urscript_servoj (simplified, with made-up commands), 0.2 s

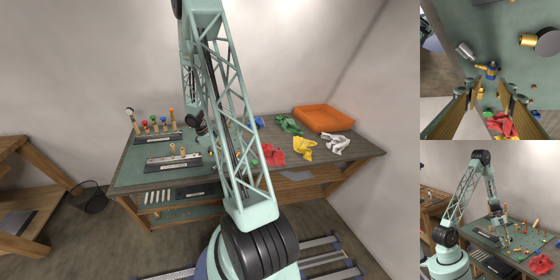R joints 26 41 130 -51 35 -14, 412 -353 70, -40 -31 -86, 61 -79 0, 42. Torso joints 149. Base. Head -45 41. Camera 39 150 766, 53 -53 -66, -71 -70 0
servoj([0.4490, 0.7127, 2.2734, -0.8944, 0.6175, -0.2487])
rq_move(195)
set_torso([0.149])
set_base([0.000, 0.000, 0.0000])
set_head([-0.7922, 0.7227])

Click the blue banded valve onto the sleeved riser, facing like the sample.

servoj([0.4577, 0.7384, 2.2815, -0.9434, 0.5952, -0.2010])
set_base([0.000, 0.000, 0.0002])
